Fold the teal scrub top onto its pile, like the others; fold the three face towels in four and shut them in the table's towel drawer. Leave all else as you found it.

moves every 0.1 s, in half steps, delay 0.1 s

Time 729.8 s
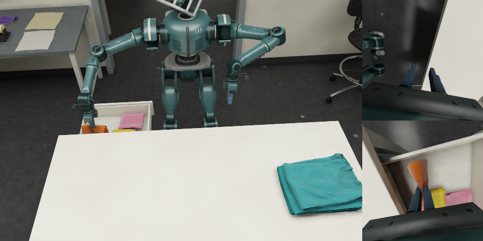C546 R358875611500600500498500600007e370794680 L555841618492596475500475403033e622770670

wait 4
R500502503
R500504506
R500506508
R501508510
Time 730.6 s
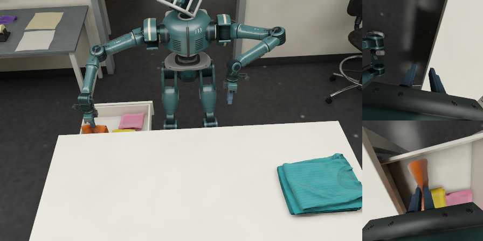C546 R358875611500600500498500600007e370794681 L555841618492596475500475403033e622770670

R501510513
R500512514499500501500
R501514516
R500514517
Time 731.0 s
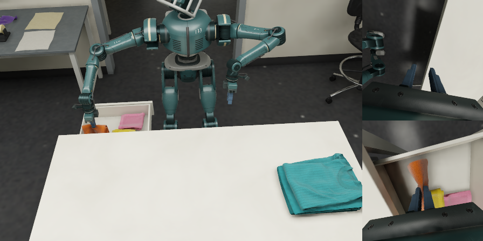C546 R358877614500600500498500600007e369794683 L555841618492596475500475403033e622770670

R499512520
R499510520
R499508520
R501508521
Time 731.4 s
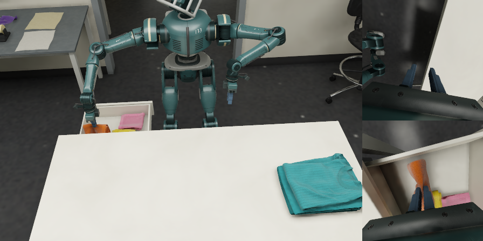C546 R358880617500600500498500600007e368793685 L555841618492596475500475403033e622770670

R499506523
R499506523
R498506521
R501508521
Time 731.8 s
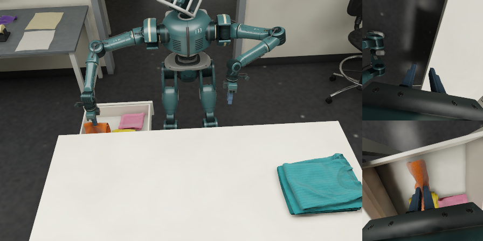C546 R358881622499600500498500600007e367792689 L555841618492596475500475403033e622770670

R499508520
R501506521
R499506523
R499506523
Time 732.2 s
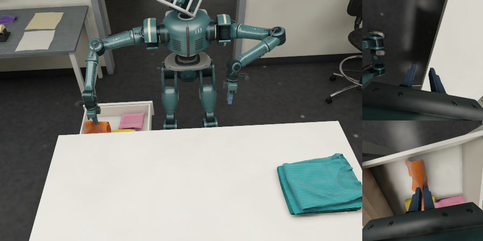C546 R358883626500600500498500600007e367791692 L555841618492596475500475403033e622770670

R499508520
R500506517
R500504517
R500504514
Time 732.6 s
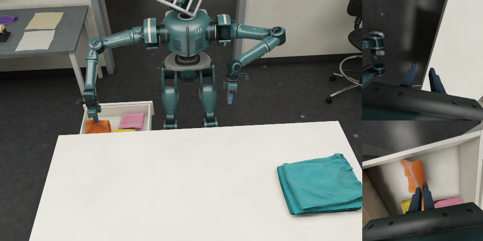C546 R358885631500600500498500600007e366790694 L555841618492596475500475403033e622770670

R500504511
R500502508
hold
hold
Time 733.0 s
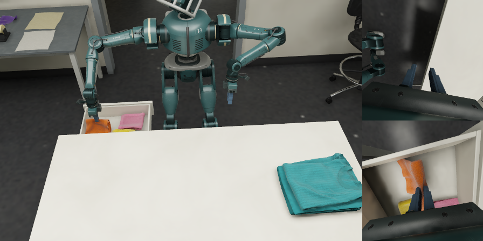C546 R358885633500600500498500600007e366789696 L555841618492596475500475403033e622770670

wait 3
R500500500
R500502503
R500506506
R501508510
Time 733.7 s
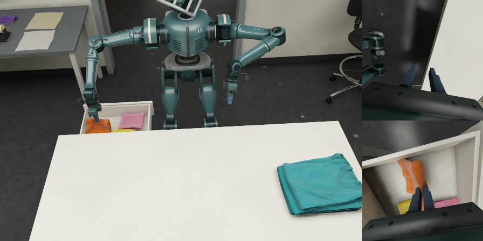C546 R358886634500600500498500600007e366789696 L555841618492596475500475403033e622770670

R500508511
R500510514
R501512516
R501514518501500499500
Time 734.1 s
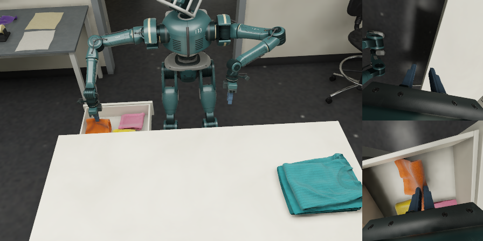C546 R358888636500600500498500600007e365788697 L555841618492596475500475403033e622770670

R501514518
R501514518
R502514520
R499514520
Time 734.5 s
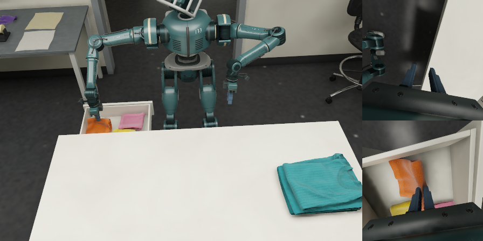C546 R358891640500600500497500600007e365788698 L555841618492596475500475403033e622770670

R499514520
R499514520
R501514518
R501514518
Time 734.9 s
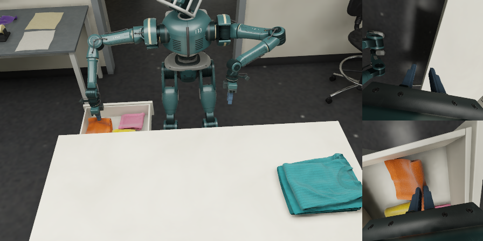C546 R358894644500600500497500600007e365788699 L555841618492596475500475403033e622770670

R502516520
R502516520
R501516518
R501516518
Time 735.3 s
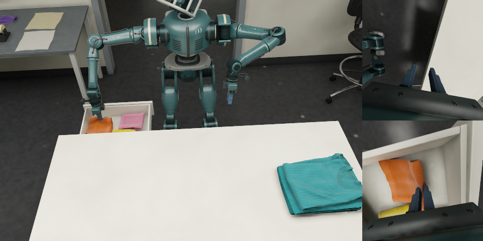C546 R358897648500600500497500600007e365788700 L555841618492596475500475403033e622770670

R501514518
R501514518
R501512516
R500512514
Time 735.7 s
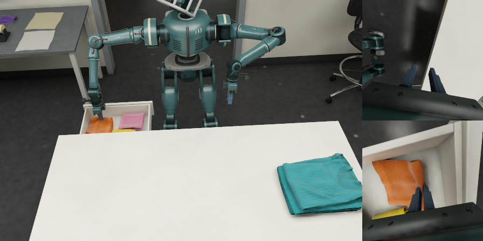C546 R358900652500600500497500600007e365788700 L555841618492596475500475403033e622770670

R500510511
R501508510
R501506507
hold
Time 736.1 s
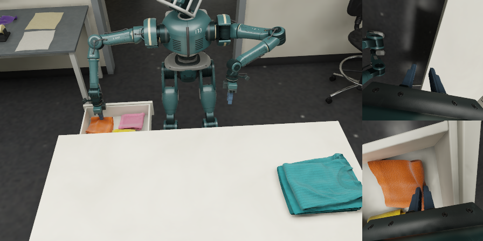C546 R359902654500600500497500600007e365788701 L555841618492596475500475403033e622770670

hold
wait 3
R500500503500500500506
R500500506
R500500508500500500512
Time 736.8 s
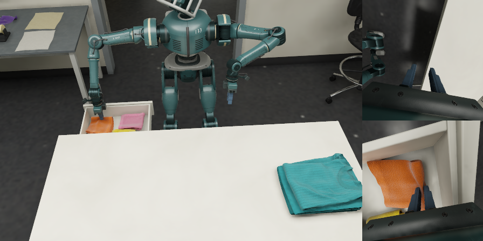C546 R358902655500600500497500600013e365788701 L555841618492596475500475403033e622770670

R500500508
R500500508500500500505
R498500507
R498498504
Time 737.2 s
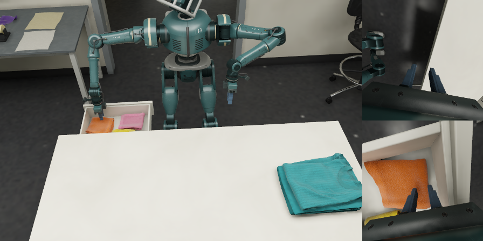C546 R358902656500600500497500600026e365787701 L555841618492596475500475403033e622770670

R500500503
hold
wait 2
R500492500
R500482500
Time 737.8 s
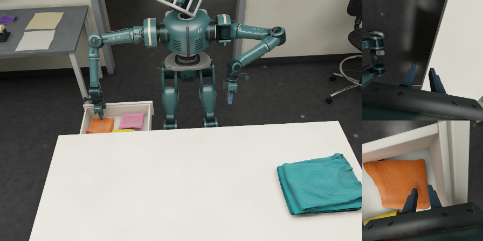C546 R358902657500600500497500600026e365787702 L555841618492596475500475403033e622770670

R500474500
R500468500500502500500
R500462500
R500458500
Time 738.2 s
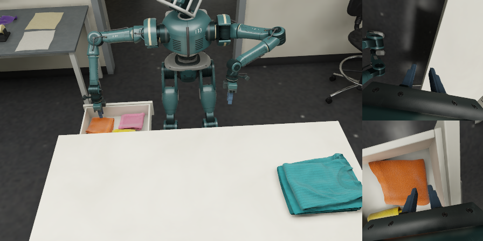C546 R358898657500600500498500600026e365784704 L555841618492596475500475403033e622770670

R500456500
R500454497e499482528
R501454499
R500456497500500500500
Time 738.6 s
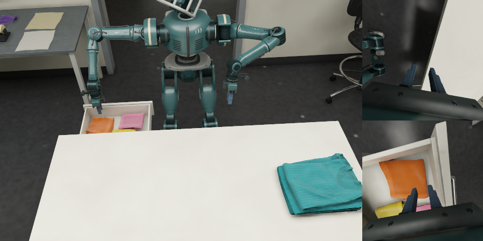C546 R358888657500600500498500600026e365779709 L555841618492596475500475403033e622770670

R500456500
R500456497
R500456497
R500456497
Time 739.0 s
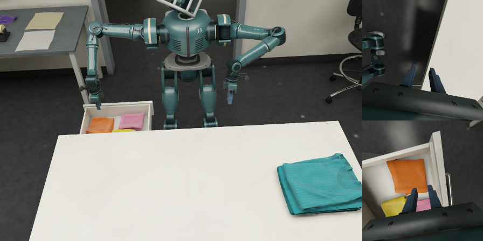C546 R358879657500600500498500600026e365775714 L555841618492596475500475403033e622770670

R500460497
R501464499
R501472499
R500480500
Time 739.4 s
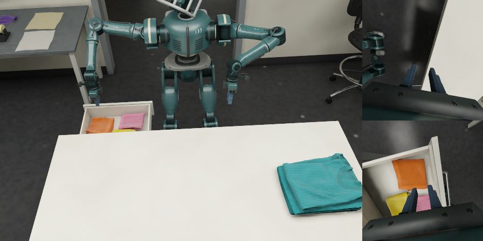C546 R358870656500600500498500600026e366772718 L555841618492596475500475403033e622770670

R500490500
hold
hold
R503502506497500500500
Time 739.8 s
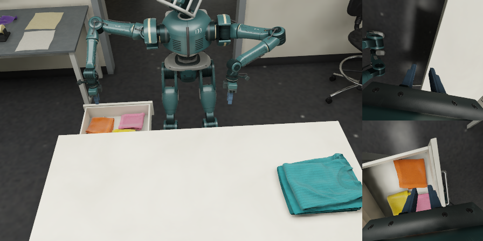C546 R358867656500600500498500600026e366771719 L555841618492596475500475403033e622770670

R508502512492500500496
R511502520489500500500
R513502526486500500493
R516504532484500501500
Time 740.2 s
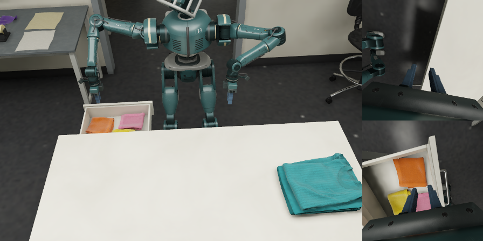C546 R360868659500600494498506600026e367769722 L555841618492596475500475403033e622770670

R519504534482500501500e517480544
R522506537479500498497
R523506542476500498494
R524504543477500499500
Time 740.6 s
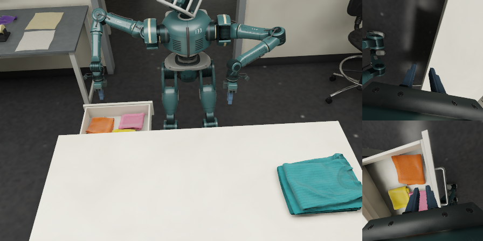C546 R364869667500598480498520598014e371764731 L555841618492596475500475403033e622770670

R524504543477500499496
R523508539476500498500
R524512535476500498500
R525520526476498501500
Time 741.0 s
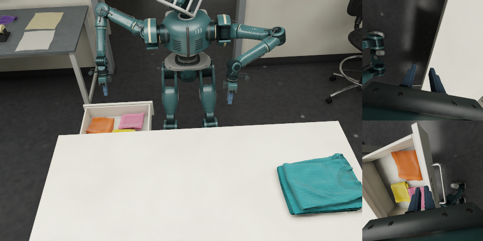C546 R369870675501593463498537593009e376760741 L555841618492596475500475403033e622770670

R522526520476500501500
R524530516477500499500e492512494
R522530518477500499497e477500458
R521530519477500499500e474508455
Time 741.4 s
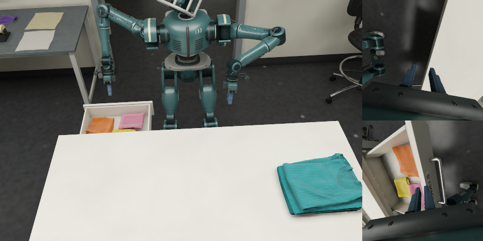C546 R374876680501585448498552585009e377762744 L555841618492596475500475403033e622770670

R525528518476500498494e481526474
R524526516475500499500e481536477
R522528518476500501500e474538461
R517532509484500501500e471546440
